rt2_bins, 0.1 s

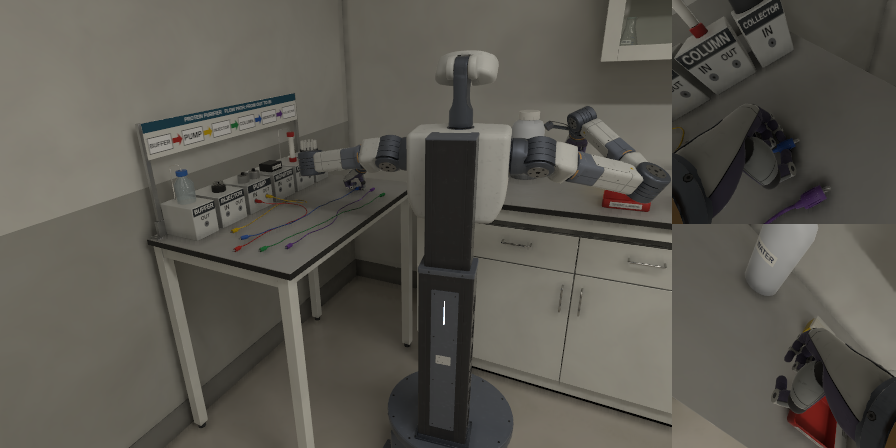R 521 -344 1063, 0 0 -100, 100 0 0, 13, tips 17 27 106, 17 67 108, 6 43 74, -10 40 66, -22 39 60. L 528 514 917, 25 -7 -97, -25 -97 0, 5, tips 18 -30 106, 19 -57 108, 6 -44 74, -10 -40 66, -21 -39 59. Base. Camera -1359 -176 1546, 86 37 -37, 37 -93 -6

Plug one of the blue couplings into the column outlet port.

0 128 128 128 128 128 128 221 128 128 128 128 128 128 128 128 128 128 128 128 128 128 128 128 128 128 128 128 128 255 129 120 122 130 135 122 128 128 127 128 128 127 128 128 128 128 128 128
